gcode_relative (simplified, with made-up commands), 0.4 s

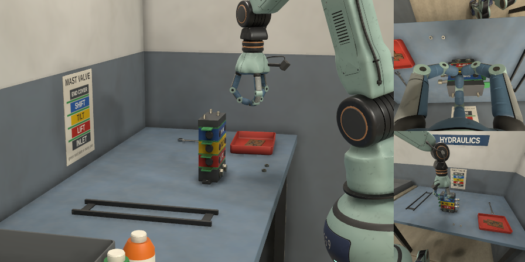R 144 -361 211, 0 0 -100, 83 56 0, 7, tips 0 -11 132, 11 6 132, -10 6 132. Base. Camera 583 1232 505, -17 -96 -22, -98 17 0

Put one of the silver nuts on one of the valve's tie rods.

G91 G1 X81.8 Y1.7 Z7.1 A0.2 B-0.1 C48.5 S0.0
